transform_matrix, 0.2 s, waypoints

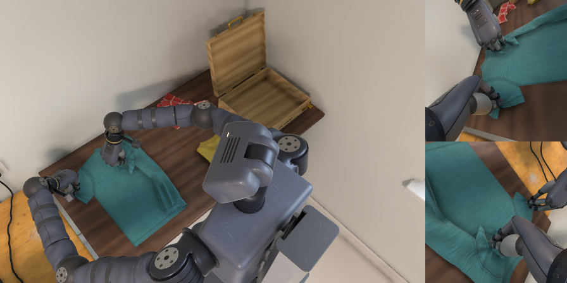R 602 18 39, 8 -41 -91, -8 91 -42, 0, tips 13 46 124, 21 50 125, 1 51 126, -12 47 122, -28 49 110. L 635 222 23, 0 1 -100, -38 92 1, 0, tips 12 -46 124, 22 -51 126, 3 -53 127, -13 -47 122, -28 -49 109. Base. Camera -130 365 1266, 36 -44 -82, -73 -68 4
right matrix: -0.993 -0.080 0.084 0.602 -0.108 0.905 -0.411 0.018 -0.043 -0.418 -0.908 0.039; gripper: 0.000; thumb: 0.013 0.046 0.124; index: 0.021 0.050 0.125; middle: 0.001 0.051 0.126; ring: -0.012 0.047 0.122; little: -0.028 0.049 0.110
left matrix: -0.924 -0.383 -0.004 0.635 -0.383 0.924 0.005 0.222 0.002 0.006 -1.000 0.023; gripper: 0.000; thumb: 0.012 -0.046 0.124; index: 0.022 -0.051 0.126; middle: 0.003 -0.053 0.127; ring: -0.013 -0.047 0.122; little: -0.028 -0.049 0.109
base: 0.000 0.000 0.000

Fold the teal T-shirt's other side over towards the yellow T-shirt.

right matrix: -0.993 -0.078 0.088 0.602 -0.107 0.914 -0.391 0.021 -0.050 -0.398 -0.916 0.040; thumb: 0.017 0.047 0.120; index: 0.021 0.052 0.124; middle: 0.003 0.056 0.125; ring: -0.013 0.059 0.122; little: -0.029 0.060 0.110
left matrix: -0.923 -0.384 -0.004 0.635 -0.384 0.923 0.005 0.222 0.002 0.006 -1.000 0.023; thumb: 0.020 -0.083 0.102; index: 0.019 -0.028 0.115; middle: 0.005 -0.038 0.119; ring: -0.013 -0.048 0.122; little: -0.027 -0.049 0.109
